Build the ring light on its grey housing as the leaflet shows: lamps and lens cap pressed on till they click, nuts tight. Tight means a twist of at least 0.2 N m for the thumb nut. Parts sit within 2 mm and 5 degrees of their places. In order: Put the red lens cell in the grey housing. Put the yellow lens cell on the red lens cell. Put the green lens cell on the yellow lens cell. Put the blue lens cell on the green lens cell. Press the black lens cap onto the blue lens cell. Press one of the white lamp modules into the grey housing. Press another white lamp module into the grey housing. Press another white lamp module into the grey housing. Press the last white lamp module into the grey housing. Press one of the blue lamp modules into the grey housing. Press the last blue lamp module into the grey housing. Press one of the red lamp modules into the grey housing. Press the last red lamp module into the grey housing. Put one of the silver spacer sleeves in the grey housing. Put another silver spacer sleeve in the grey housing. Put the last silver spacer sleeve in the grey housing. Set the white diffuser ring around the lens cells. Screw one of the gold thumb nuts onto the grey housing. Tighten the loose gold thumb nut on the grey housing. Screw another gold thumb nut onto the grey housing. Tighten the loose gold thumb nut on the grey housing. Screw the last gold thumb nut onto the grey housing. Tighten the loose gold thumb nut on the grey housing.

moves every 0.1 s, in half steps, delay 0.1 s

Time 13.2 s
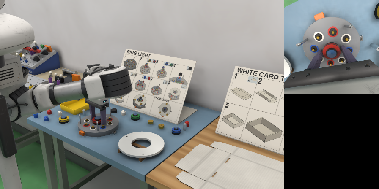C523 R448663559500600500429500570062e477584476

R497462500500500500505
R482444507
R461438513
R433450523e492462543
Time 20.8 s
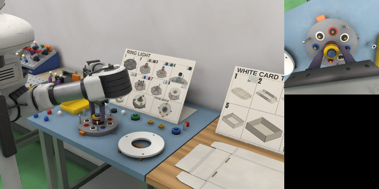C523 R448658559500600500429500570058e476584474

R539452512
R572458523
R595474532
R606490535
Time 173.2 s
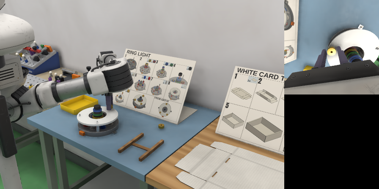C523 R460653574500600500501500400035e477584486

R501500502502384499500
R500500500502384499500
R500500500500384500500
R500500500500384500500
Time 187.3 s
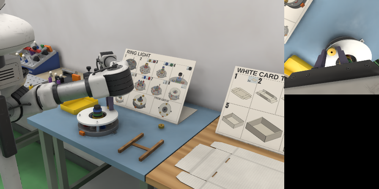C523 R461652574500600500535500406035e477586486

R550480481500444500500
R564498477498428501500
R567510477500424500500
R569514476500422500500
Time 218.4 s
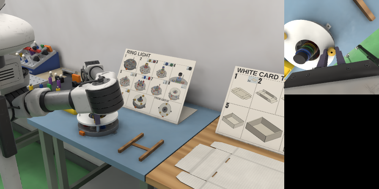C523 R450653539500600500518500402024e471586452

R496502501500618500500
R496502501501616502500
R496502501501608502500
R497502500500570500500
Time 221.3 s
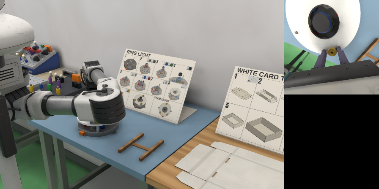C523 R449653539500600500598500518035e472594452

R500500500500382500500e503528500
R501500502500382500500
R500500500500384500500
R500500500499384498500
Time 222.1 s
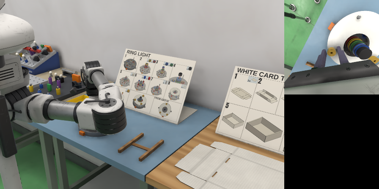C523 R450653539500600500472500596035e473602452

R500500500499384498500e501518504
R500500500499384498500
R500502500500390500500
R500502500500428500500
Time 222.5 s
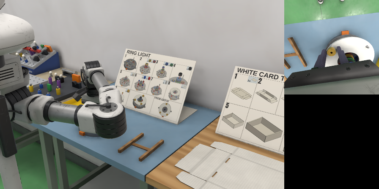C523 R450653539500600500410500544035e473606453

hold
hold
hold
R500500500499500498465
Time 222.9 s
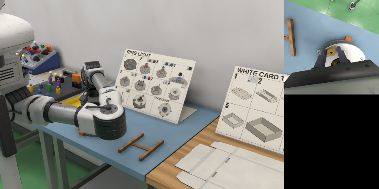C523 R450653539500600501401500514035e473607453

hold
hold
hold
hold
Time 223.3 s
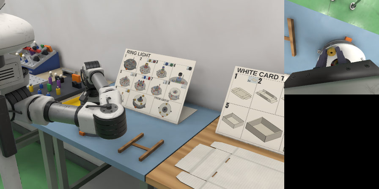C523 R450653539501600500401501514025e473606453

hold
R500500500501524502500
R500500500501566502500
R500500500501598502500
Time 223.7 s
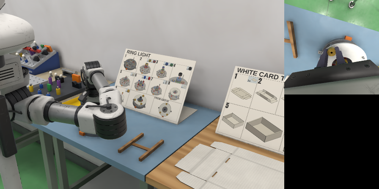C523 R450653539500600500403500525024e473606453

R500500500501608502500
R498500501501610502500e500496500
R498500501501610502500
R498500501501610502500
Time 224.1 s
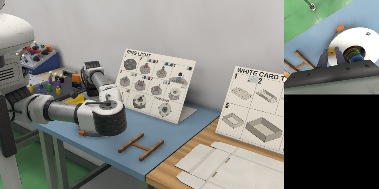C523 R450653539500600499448501586024e473604453

R498500501501610502500
R498500501503610500500
R498500501503610500500
R498500501503610500500
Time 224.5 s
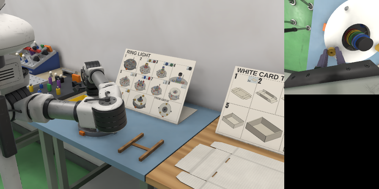C523 R450653539500600499524501597024e473600453

R498500501503610500500
R498500501503610500500
R498500501503610500500e497492497
R498500501503610500500
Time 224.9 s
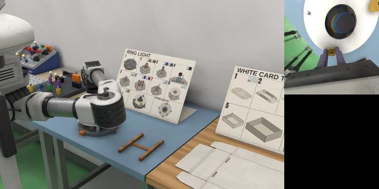C523 R450654539500600499586500551024e473597452

R498500501503610500500
R498500501502610499500
R498500501502610499500
R498500501502610499500
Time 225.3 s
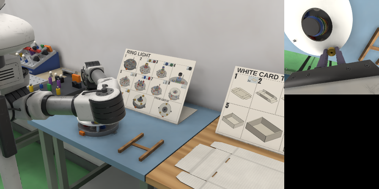C523 R450654539500600500597500475024e472594452

R498500501500608500500
R498500501500610500500e499484498
R498500501500610500500
R498500501500586500500
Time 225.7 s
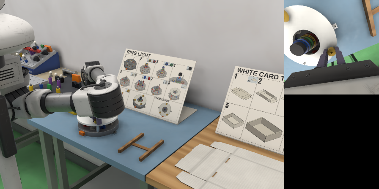C523 R450654539500600500551500414024e471589452

R498500501500546500500
hold
hold
hold
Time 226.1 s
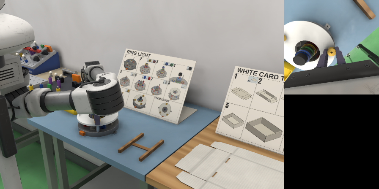C523 R450654539500600499525499403024e471587452

R498500501502502499511
hold
hold
hold
hold
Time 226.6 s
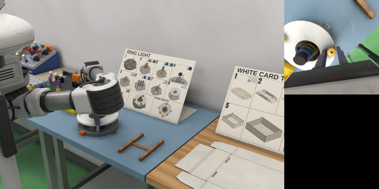C523 R450654539501600500524500403035e471587452

hold
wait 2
R500482500500500500510
R500458500
R499430508498494501500
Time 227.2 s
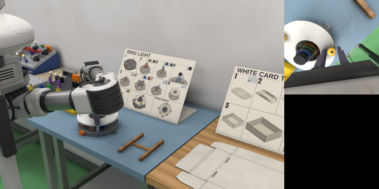C523 R450652539501600500524500403035e471586452

R498416523498484501500
R496436556500462503500
R495470589500442503500
R493502611498430504500
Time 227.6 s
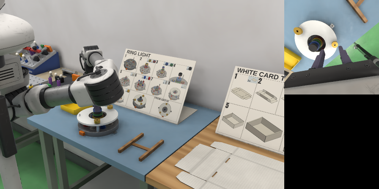C523 R449638545500600500536500407045e471580457

R493520614497428503500e530530630
R491526613498428501500
R493526611498426501500
R493526611498426501500
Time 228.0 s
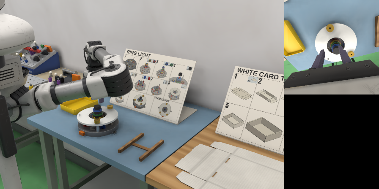C523 R448640568498600497577500436045e477585483

R493528611498428501500
R493528611498428501500
R494526613500428500500
R494526613500426500500
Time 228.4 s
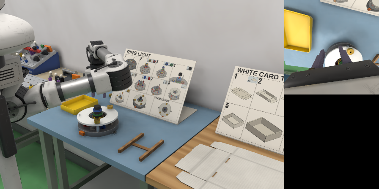C523 R446645591499600494598500483045e475590508

R494528613499426498500
R500528613499428498500
R504530612499428498500
R514530612499428498500
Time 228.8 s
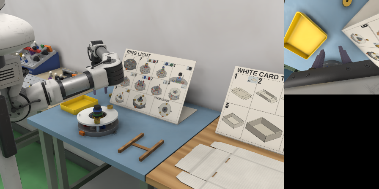C523 R446650614502600493594501534045e466594531

R524530611500428497500
R539532604500432497500
R548536590500440497500
R541538563502460499500
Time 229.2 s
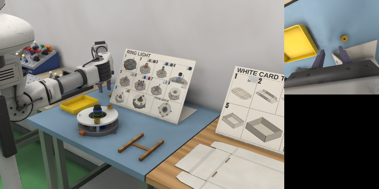C523 R450656636506600493565501576045e452598550

R524538535503478497500
R512526514503490497500
hold
hold
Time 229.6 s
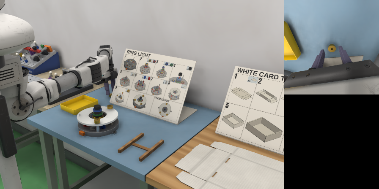C523 R456663645508600495549500587045e443602558

hold
R501508502
R501514502
R500520503
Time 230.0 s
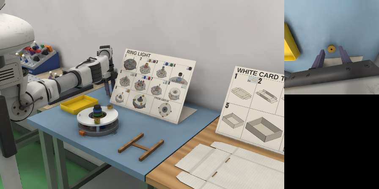C523 R456663645509600495549500587045e443603558

R501518502
R500512500
R500506500
hold
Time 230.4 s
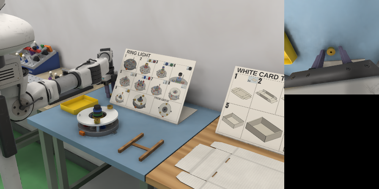C523 R456667645509600495548500587045e443605558

hold
R500500500500500500460
R500500500500500500460
R500500500500500500460
R500500500500500500460
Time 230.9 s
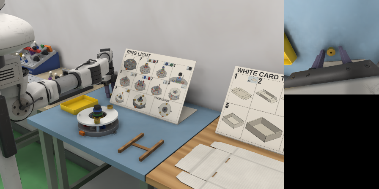C523 R456667645509600495549500587040e442605558

hold
hold
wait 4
R499484493500496500500
R497466484500490500500
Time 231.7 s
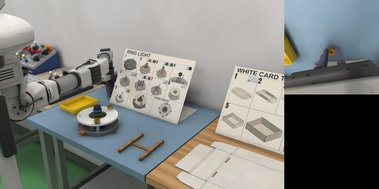C523 R456667645509600495549500587024e442605558

R488456458500472500500
R480460430500452500500
R473468407500438500500
R470474397500432500500
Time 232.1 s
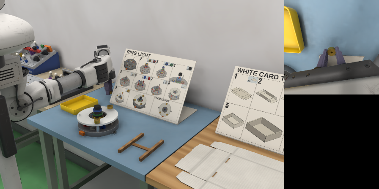C523 R454660637510599497531499595024e453600549

R468478395498430501500e567488406
R468478395498430501500
R467480394498430501500
R467480394498428501500
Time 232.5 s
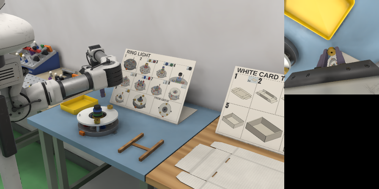C523 R447655616510599503482499598024e468596529

R467480394497428500500
R468480395499428498500
R468480395500428500500
R468480395498428501500
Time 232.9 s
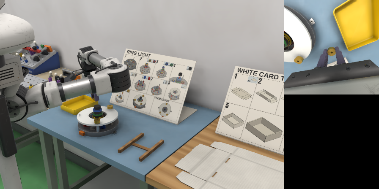C523 R440651595508599507436500577024e475593510

R467482394497430500500
R467482394497430500500
R467486397498430501500e505518414
R469494403500434500500
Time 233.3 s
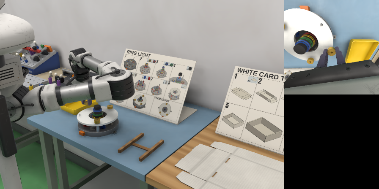C523 R433647573504599510407500536024e479593491

R477508427500450500500
R486520456497468500500
R493518480498484501500
hold
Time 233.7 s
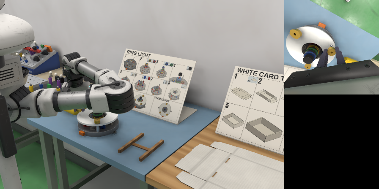C523 R428648557500599510400500501024e479598477

R500500500500500500500
hold
hold
R501504502
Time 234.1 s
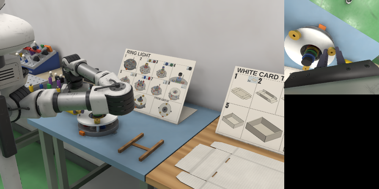C523 R428649557500599510400500498024e479599477

R503510503
R503512503
R501510502
R501508502
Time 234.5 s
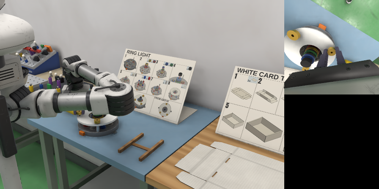C523 R428651557500600510400500499024e479599477

hold
R501502502
hold
hold
R501502502500500500511
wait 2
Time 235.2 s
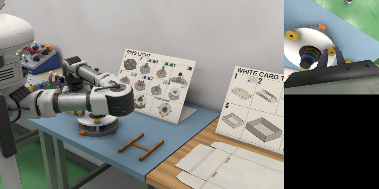C523 R428652557500600510400500499024e479600477

hold
hold
hold
R499500498496500501500
R499498498486500499500
